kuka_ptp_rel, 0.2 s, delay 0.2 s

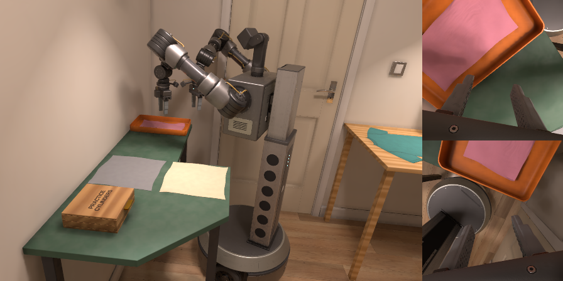R joints 125 5 -103 118 -64 25 148, 392 -28 137, 0 0 -100, 85 -53 0, 54. L joints 129 16 -123 107 -59 29 -124, 500 146 137, 0 0 -100, -85 53 0, 54. Torso joints 598. Base. Camera -378 1415 642, 38 -83 -40, -89 -44 7

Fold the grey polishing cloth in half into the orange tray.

R: PTP_REL {A1 0.06, A2 -0.02, A3 0.09, A4 0.14, A5 0.00, A6 -0.01, A7 0.18}
L: PTP_REL {A1 0.08, A2 0.07, A3 0.06, A4 0.20, A5 0.00, A6 -0.06, A7 0.13}
SET_base({forward 5.4, left 0.0, turn_left 0.64})
